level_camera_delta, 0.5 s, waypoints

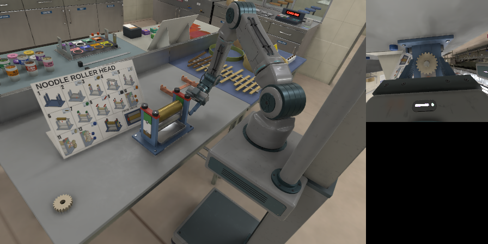R 91 645 894, -57 49 -66, 75 0 -66, 62. Base. Camera 717, 8 63 77, 99 -12 0

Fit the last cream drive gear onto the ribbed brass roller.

R535487542501499499517 B500500500
